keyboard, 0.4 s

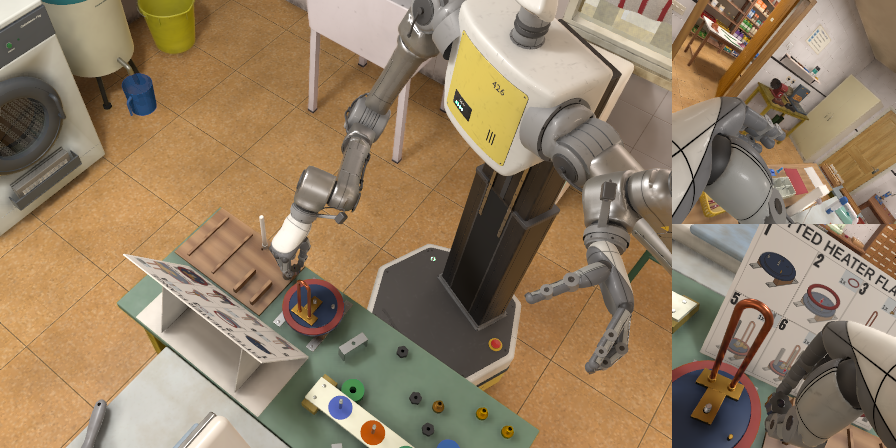R -64 1406 803, 7 99 -7, -69 0 -72, 11, tips 15 31 134, 17 67 135, 7 49 67, -11 47 60. L 346 847 393, -81 22 -55, -57 -5 82, 104, tips 9 10 133, 25 -112 135, 6 -113 135, -11 -113 131. Base. Camera 2363, 2 83 55, 100 -3 0

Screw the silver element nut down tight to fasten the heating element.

R> d32 f29 s27 e22 x11
